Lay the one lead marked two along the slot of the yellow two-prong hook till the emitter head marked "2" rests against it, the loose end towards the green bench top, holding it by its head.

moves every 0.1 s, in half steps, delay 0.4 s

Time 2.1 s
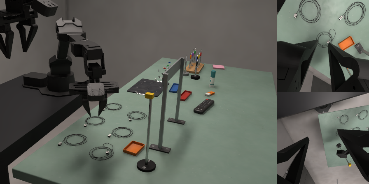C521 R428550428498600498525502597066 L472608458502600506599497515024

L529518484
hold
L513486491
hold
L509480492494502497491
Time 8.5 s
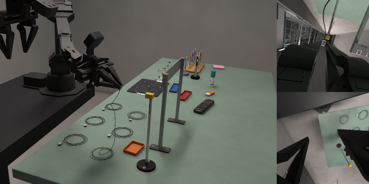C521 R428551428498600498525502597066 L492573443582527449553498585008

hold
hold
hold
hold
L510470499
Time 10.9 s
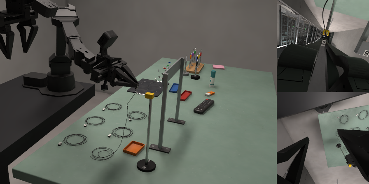C521 R428551428498600498525502597066 L504571441584524452550498587008

hold
hold
hold
L504472496493498496500
L503476494493496496500
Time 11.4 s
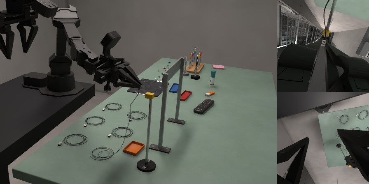C521 R428551428498600498525502597066 L506571440584524452550498587008

L504480493493494496500
L503482492493494496500
L500484492495494494500
L499482493
L499478493496496496500
L499474493494498497500
hold
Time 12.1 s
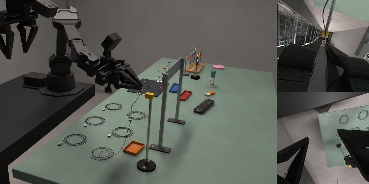C521 R428551428498600498525502597066 L507573440586524454547499588008

hold
L496470496494500497516
hold
hold
hold
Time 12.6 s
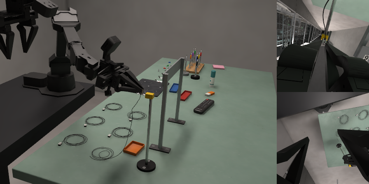C521 R428551428498600498525502597066 L507574440587523457545499589008

L496468496494502497540
L489454502493500496540
L480438508492500494512
L463426516
L444412522
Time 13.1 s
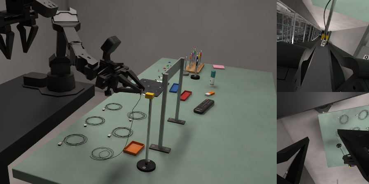C521 R428551428498600498525502597066 L507574440587523457544499590024

L425408529
L413414532489502497500
L412426535
L421436533490500498500
L438444528
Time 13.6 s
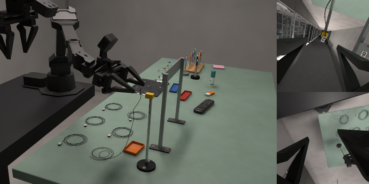C521 R428551428498600498525502597066 L504572441588523458544498590066

L457450524
hold
L487458512
hold
hold
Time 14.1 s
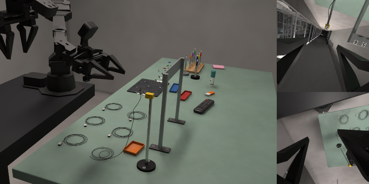C521 R428551428498600498525502597066 L488565446587522457545499590066

hold
hold
hold
hold
hold
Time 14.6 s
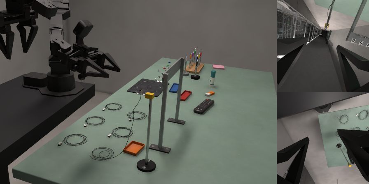C521 R428551428498600498525502597066 L486565447588522457544499590066

hold
hold
hold
hold
hold
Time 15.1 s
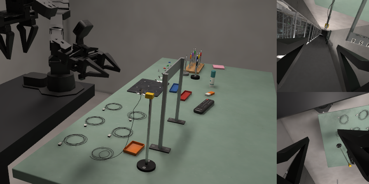C521 R428551428498600498525502597066 L486565447588522457544499590066

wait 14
L496460507
done
